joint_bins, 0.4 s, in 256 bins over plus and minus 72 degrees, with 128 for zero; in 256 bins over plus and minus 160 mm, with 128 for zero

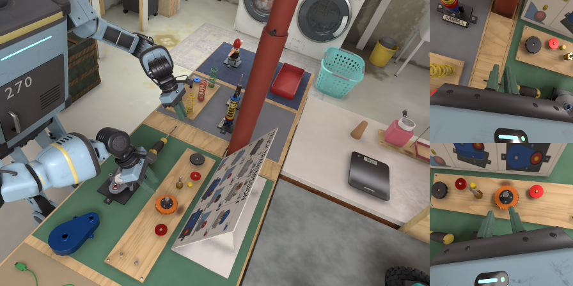R joints 89 25 -90 95 -130 67 58, 558 -48 100, 50 17 -85, 33 -94 0, 32. L joints 49 49 -39 120 -141 90 50, 491 285 115, 51 2 -86, 6 -100 1, 12. Torso joints 498. Base. Camera 841 -521 884, -17 68 -71, 91 39 16

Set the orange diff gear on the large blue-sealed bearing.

127 123 130 108 134 118 112 74 128 128 128 128 128 128 128 29 128 128 128 128
